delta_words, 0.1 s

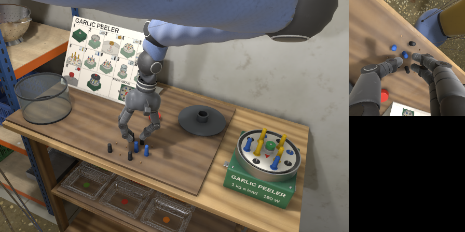R -81 668 720, -15 98 -11, -97 -17 -15, 21, tips 0 -22 176, 15 21 178, -15 21 178. Camera 752, 4 63 78, 100 -7 0

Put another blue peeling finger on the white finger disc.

R down 7 close 1t500500500i500501500m500500500
